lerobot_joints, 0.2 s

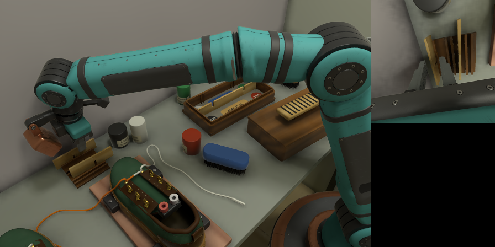R joints -38 19 80 -10 71 -43, 737 479 66, 24 -3 -97, -97 11 -24, 26. Camera 128 693 629, 51 -54 -67, -75 -66 -4
{"j1.pos": -38.0, "j2.pos": 19.2, "j3.pos": 80.4, "j4.pos": -10.5, "j5.pos": 70.8, "j6.pos": -43.1, "grip.pos": 24}

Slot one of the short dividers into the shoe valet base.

{"j1.pos": -37.8, "j2.pos": 19.5, "j3.pos": 81.2, "j4.pos": -10.5, "j5.pos": 69.6, "j6.pos": -43.1, "grip.pos": 24}
